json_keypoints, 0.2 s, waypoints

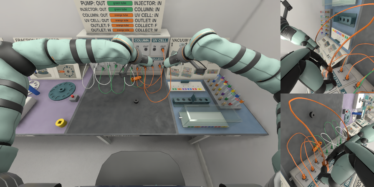R 546 -151 1095, 71 -21 -67, 0 95 -30, 4, tips 15 27 91, 15 48 92, 6 38 53. L 547 -25 1096, 70 3 -71, 0 100 4, 3, tips 15 -27 91, 15 -49 92, 6 -38 52. Base. Head 0 46. Camera 126 0 1391, 62 0 -79, 0 -100 0
{"right": {"points": [461.2, -125.1, 1176.2, 546.0, -162.1, 1098.8, 546.1, -139.5, 1091.7], "thumb": [15.2, 26.6, 90.9], "index": [15.3, 47.9, 92.2], "middle": [5.6, 37.8, 52.8]}, "left": {"points": [462.3, -28.9, 1180.9, 546.8, -13.4, 1096.2, 546.8, -36.8, 1095.2], "thumb": [14.7, -27.1, 90.8], "index": [15.2, -48.5, 92.1], "middle": [5.6, -37.6, 52.1]}, "base": [0.0, 0.0, 0.000], "head": [0.001, 0.802]}

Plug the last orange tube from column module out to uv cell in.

{"right": {"points": [460.1, -126.4, 1177.0, 545.0, -161.7, 1099.2, 545.1, -142.6, 1093.3], "thumb": [15.7, 34.7, 87.0], "index": [16.5, 40.8, 88.9], "middle": [5.5, 37.8, 52.7]}, "left": {"points": [461.2, -30.2, 1182.1, 545.8, -16.4, 1097.5, 545.9, -36.4, 1096.6], "thumb": [15.0, -35.1, 86.8], "index": [16.2, -41.5, 88.9], "middle": [5.6, -37.7, 52.0]}, "base": [42.5, -1.8, -0.002]}
